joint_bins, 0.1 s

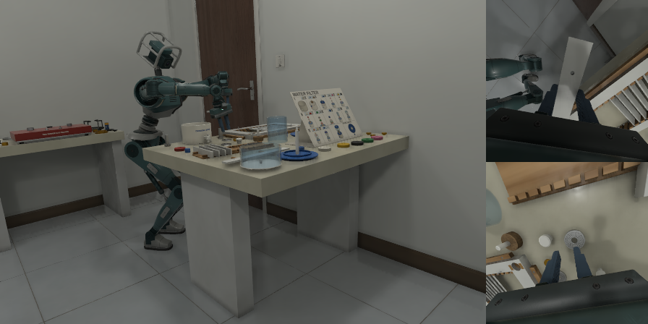R joints 99 62 -103 85 -80 73 -113, 528 -363 832, 16 16 -97, -70 -68 -23, 26. L joints 102 52 -88 115 101 -97 -34, 400 201 912, 0 0 -100, 99 -14 0, 35. Torso joints 262. Base. Camera 944 -2128 1055, -18 96 -22, 98 17 -6

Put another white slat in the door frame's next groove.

128 130 128 118 128 136 117 60 128 128 128 128 128 128 128 0 128 128 128 128
